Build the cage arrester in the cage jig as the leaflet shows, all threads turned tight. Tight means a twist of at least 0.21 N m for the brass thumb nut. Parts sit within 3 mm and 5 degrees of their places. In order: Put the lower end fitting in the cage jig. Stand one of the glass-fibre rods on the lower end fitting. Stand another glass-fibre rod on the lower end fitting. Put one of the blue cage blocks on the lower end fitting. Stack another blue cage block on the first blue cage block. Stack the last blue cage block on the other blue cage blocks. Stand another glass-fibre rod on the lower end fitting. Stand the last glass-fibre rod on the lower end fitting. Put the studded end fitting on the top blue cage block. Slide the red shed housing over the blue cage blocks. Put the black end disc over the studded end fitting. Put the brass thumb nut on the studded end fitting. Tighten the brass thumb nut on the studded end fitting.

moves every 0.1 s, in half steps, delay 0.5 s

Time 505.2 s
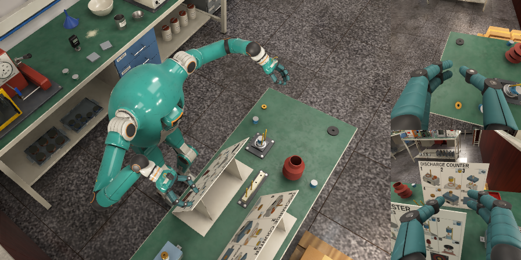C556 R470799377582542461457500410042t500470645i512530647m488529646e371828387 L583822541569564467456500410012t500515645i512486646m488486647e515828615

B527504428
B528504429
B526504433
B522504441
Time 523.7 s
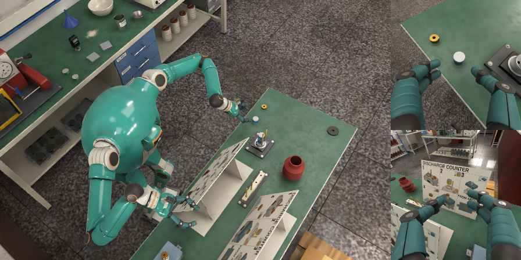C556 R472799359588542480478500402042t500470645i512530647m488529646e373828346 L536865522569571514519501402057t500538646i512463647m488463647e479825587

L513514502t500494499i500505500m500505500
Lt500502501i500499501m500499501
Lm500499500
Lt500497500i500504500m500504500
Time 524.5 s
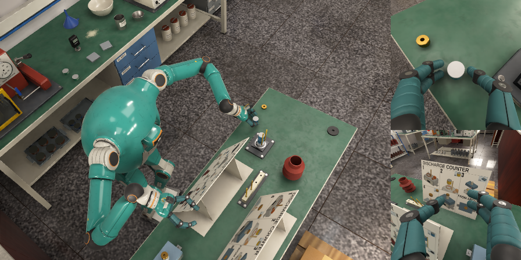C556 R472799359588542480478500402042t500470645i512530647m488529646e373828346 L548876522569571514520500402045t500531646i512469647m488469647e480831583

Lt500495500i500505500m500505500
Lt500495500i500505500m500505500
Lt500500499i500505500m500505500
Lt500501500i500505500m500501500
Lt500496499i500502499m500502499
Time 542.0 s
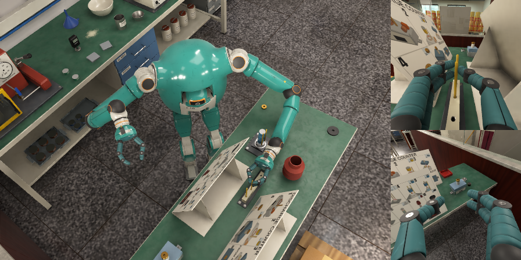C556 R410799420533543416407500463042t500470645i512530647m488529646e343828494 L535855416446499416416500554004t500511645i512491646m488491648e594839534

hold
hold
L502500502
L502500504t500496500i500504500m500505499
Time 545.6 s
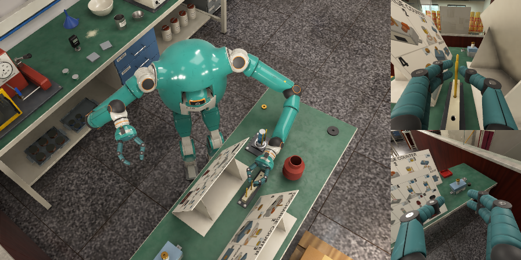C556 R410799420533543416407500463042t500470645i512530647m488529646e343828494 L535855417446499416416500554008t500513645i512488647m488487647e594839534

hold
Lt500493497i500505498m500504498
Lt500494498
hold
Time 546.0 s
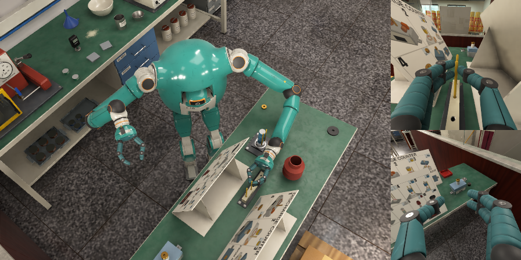C556 R410799420533542416407500463042t500470645i512530647m488529646e343828494 L535855416446499416416500554003t500512647i512491648m488491648e594839534

hold
L500478500
L500456498
L500444498
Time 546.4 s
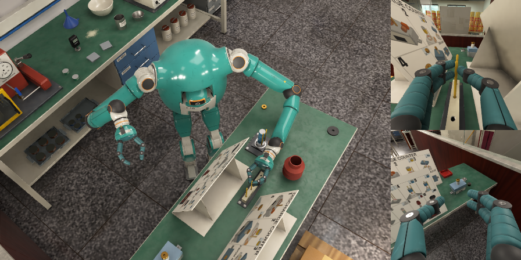C556 R410799420533542416407500463042t500470645i512530647m488529646e343828494 L535855416446499416416500554002t500510645i512491647m488491647e594839534

L500440502
L500432516498506502500
L502432534498510504500
L502448557498510504500
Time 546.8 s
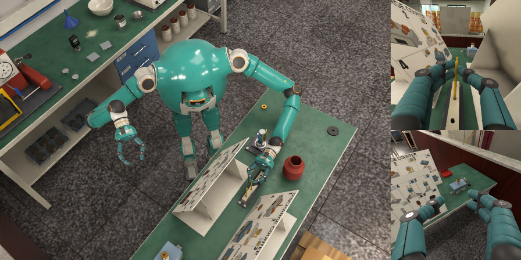C556 R410799420533543416407500463042t500470645i512530647m488529646e343828494 L535853417446499416416500554002t500510646i512491647m488491647e594838534

L498466572498510504500
L498480570498510504500
L499486560498508502500
L499490544498506502500
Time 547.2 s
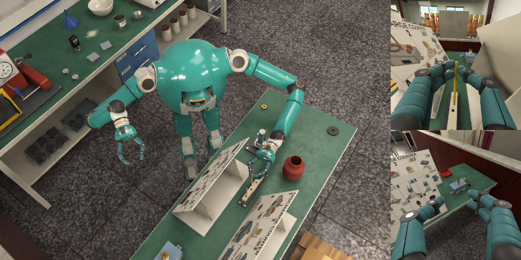C556 R410799420534542416407500463042t500470645i512530647m488529646e343828494 L535838419444498417417500556002t500510646i512491647m488491647e598831535

L499492530498504502500
L500496516
L499500506
hold
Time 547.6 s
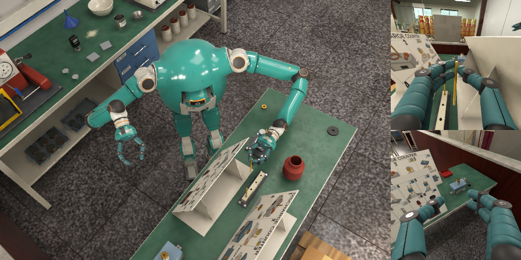C556 R410799420534542416407500463042t500470645i512530647m488529646e344828494 L534831434438496421421499562002t500510646i512491647m488491647e603822545

hold
hold
B500498503
B500495508
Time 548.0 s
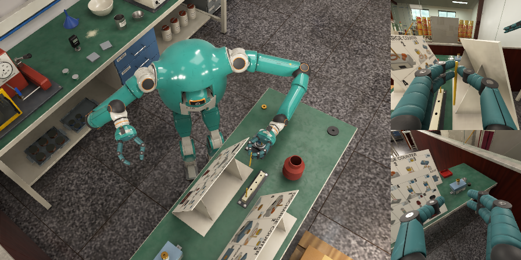C556 R410799420534542416407500463042t500470645i512530647m488529646e343828494 L534830439437495423423499563002t500510646i512491647m488491647e605819550

B501492513
B501488519
B501484525
B501481530
B501478535
B502475540
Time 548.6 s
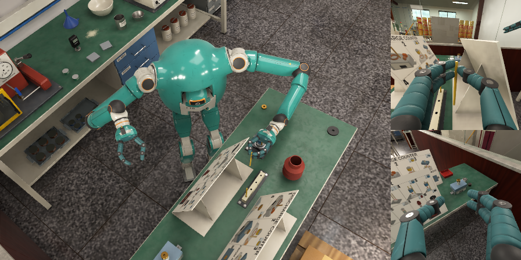C556 R410799419534542416407500462042t500470645i512530647m488529646e343828492 L535830440437495422422499563002t500510646i512491647m488491647e604819552

B502472544
B502470547
B503468550
B503466554
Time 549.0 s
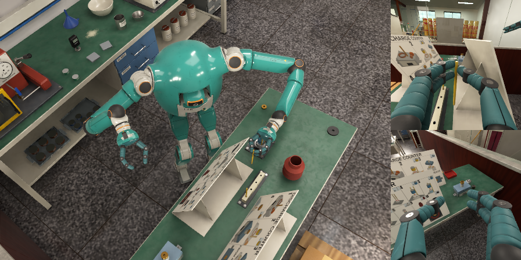C556 R415799414540543419410500455042t500470645i512530647m488529646e343828482 L537830443443495418418499557002t500510646i512491647m488491647e598819560

B503464557
B503463558
B504462560
B504462561
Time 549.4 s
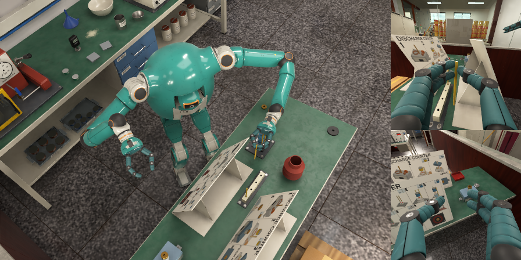C556 R424799405550543425417500444042t500470645i512530647m488529646e343828463 L541830450454495411411499546002t500510646i512491647m488491647e587819574

B504461562
B503462560
B503463559
B503463559
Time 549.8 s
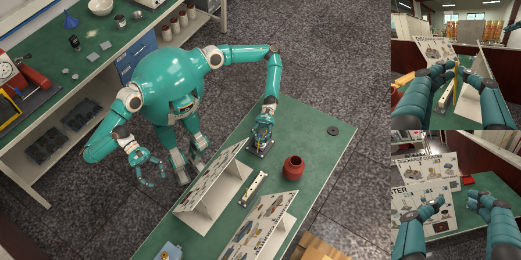C556 R435799396561543433426500433042t500470645i512530647m488529646e348828439 L545830459468495405405499532002t500510646i512491647m488491647e569819589

B503464558
B503465555
B503467552
B503469549
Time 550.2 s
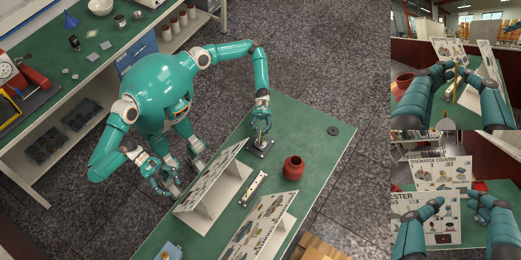C556 R453799387573543447442500419042t500470645i512530647m488529646e357828413 L547830471488495401401499512002t500510646i512491647m488491647e547819602

B502471546
B502474541
B502477536
B501480532
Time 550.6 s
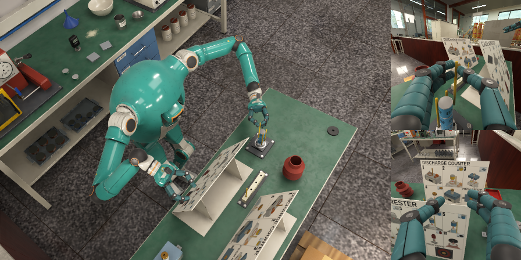C556 R469799383582543461457500410042t500470645i512530647m488529646e371828392 L547830481506495400400499494002t500510646i512491647m488491647e524819611

B501483527
B501487521
B500490516
B500493511
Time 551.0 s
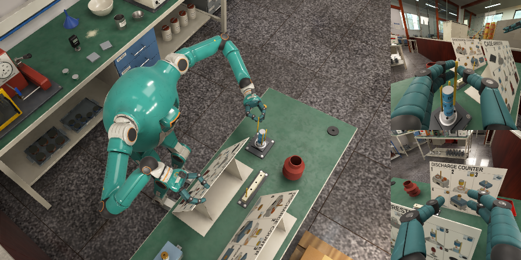C556 R483799381586543473470500405042t500470645i512530647m488529646e384828376 L546830490520495402402499480002t500510646i512491647m488491647e505819615

hold
hold
hold
hold
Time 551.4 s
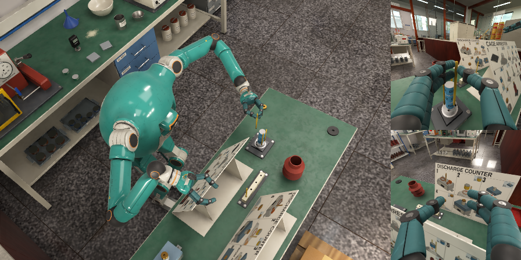C556 R491799381588543480478500402042t500470645i512530647m488529646e392828368 L545830494528495404404500472002t500510646i512491647m488491647e494819616

hold
L506522504500502500500
L512546510497504499500
L515554503497506499500
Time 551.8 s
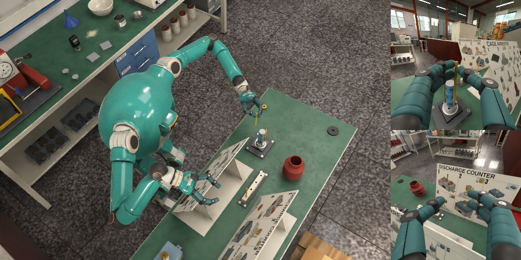C556 R492799381589542482480500402042t500470645i512530647m488529646e394828366 L545830496530495405405499470002t500510646i512491647m488491647e491819616

L514548493
L511534483500502500500
L507522478
L504510487
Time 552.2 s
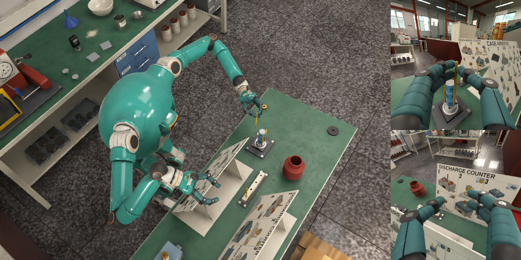C556 R492799381589542482480500402042t500470645i512530647m488529646e394828366 L545832496529495404404499471002t500510646i512491647m488491647e491819615

hold
hold
hold
hold
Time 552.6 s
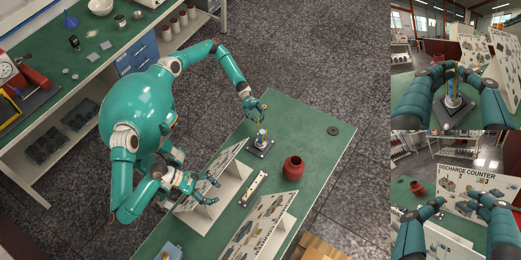C556 R493799381589543482480500402042t500470645i512530647m488529646e394828366 L548842495526493404404499474002t500510646i512491647m488491647e494824612

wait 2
L501500497
L502502495
L504502494499500498500
L505502493
L505502493
L504502491
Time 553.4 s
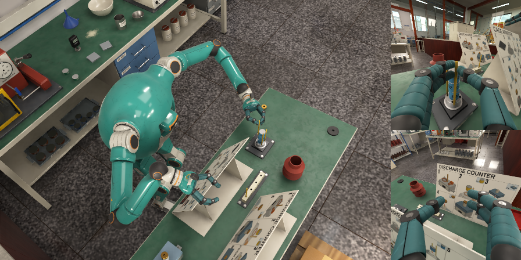C556 R493799381589542482480500402042t500470645i512530647m488529646e394828366 L549843493526493404404499474002t500510646i512491647m488491647e495825610

L504502491
L504502491
L504504494497500499500
L501506497
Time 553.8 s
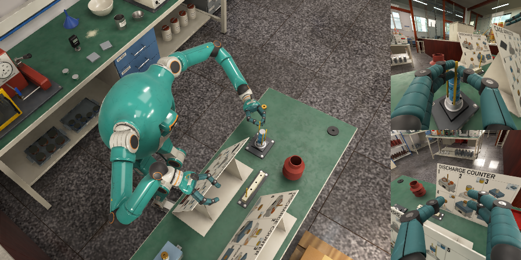C556 R493799381589543482480500402042t500470645i512530647m488529646e394828366 L550843492526492404404500474002t500510646i512491647m488491647e495826609

L500508500500500500500
L500506500
L500504500
L500504500
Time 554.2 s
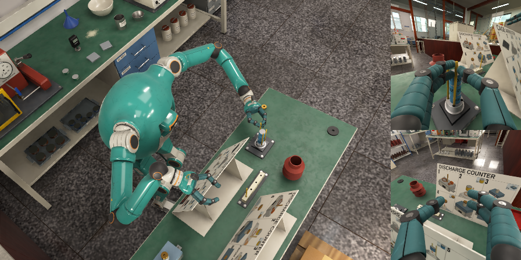C556 R493799381589543482480500402042t500470645i512530647m488529646e394828366 L550844490526492404404500474002t500510646i512491647m488491647e496827607

L500504500
L500504500t500494497i500504499m500503499
L500504500
L500504500
